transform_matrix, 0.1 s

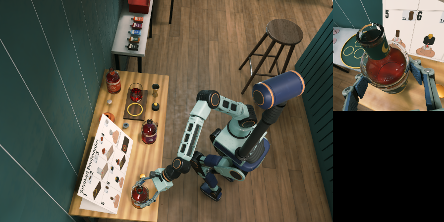R 180 732 940, 30 68 -67, 92 -39 1, 88. Base. Camera -99 1011 2330, 31 -45 -84, -75 -65 7
matrix: 0.262 0.919 0.296 0.180 0.622 -0.395 0.677 0.732 0.738 0.007 -0.674 0.940; gripper: 0.088
base: 0.000 0.000 0.000

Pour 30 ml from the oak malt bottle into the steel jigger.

matrix: 0.259 0.919 0.297 0.179 0.622 -0.394 0.676 0.732 0.739 0.009 -0.674 0.940; gripper: 0.118
